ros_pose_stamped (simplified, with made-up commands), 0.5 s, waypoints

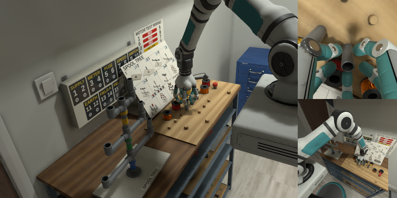R 542 -289 64, -1 0 -100, 31 95 0, 37, tips 0 -26 146, 25 -8 147, 16 22 146, -16 21 147, -25 -8 146. Base. Camera 12 757 767, 51 -70 -50, -84 -54 -10
pose: {position: {x: 0.5415, y: -0.2889, z: 0.0641}, orientation: {x: -0.157, y: -0.988, z: -0.001, w: 0.006}}
gripper: {position: 0.0368}
thumb: {thumb_x: 0.0000, thumb_y: -0.0260, thumb_z: 0.1462}
index: {index_x: 0.0254, index_y: -0.0080, index_z: 0.1466}
middle: {middle_x: 0.0158, middle_y: 0.0218, middle_z: 0.1462}
ring: {ring_x: -0.0156, ring_y: 0.0211, ring_z: 0.1466}
little: {little_x: -0.0253, little_y: -0.0079, little_z: 0.1462}
base: {forward: 0.0000, left: 0.0000, turn_left: 0.000}

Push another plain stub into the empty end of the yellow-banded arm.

pose: {position: {x: 0.5407, y: -0.2891, z: 0.0550}, orientation: {x: -0.157, y: -0.988, z: -0.001, w: 0.002}}
gripper: {position: 0.0337}
thumb: {thumb_x: 0.0000, thumb_y: -0.0235, thumb_z: 0.1462}
index: {index_x: 0.0219, index_y: -0.0075, index_z: 0.1466}
middle: {middle_x: 0.0148, middle_y: 0.0198, middle_z: 0.1462}
ring: {ring_x: -0.0136, ring_y: 0.0186, ring_z: 0.1466}
little: {little_x: -0.0228, little_y: -0.0074, little_z: 0.1462}
